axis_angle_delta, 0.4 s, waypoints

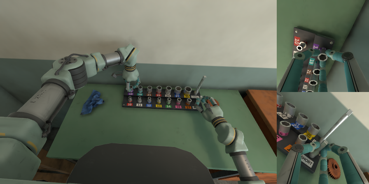R 540 -328 69, 96 17 -21, 20 -97 12, 7, tips 0 -17 145, 5 8 144, -4 6 143. L 612 82 64, -1 3 -100, 68 73 1, 19, tips 0 16 145, 15 -9 145, -16 -9 145. Base. Camera 102 4 645, 63 4 -77, 6 -100 0

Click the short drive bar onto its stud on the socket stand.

right position: 0.1 -0.1 0.2; rotation: -0.67 -0.70 -0.26 0.4; gripper: 0.9; thumb: 0.0 -0.2 0.0; index: 0.2 0.1 0.0; middle: -0.2 0.1 0.0
left position: 0.0 0.0 0.2; rotation: 0.74 0.20 -0.64 0.1; gripper: 2.2; thumb: 0.0 0.3 0.0; index: 0.2 -0.1 0.0; middle: -0.2 -0.1 0.0
base: 0.0 0.0 0.0
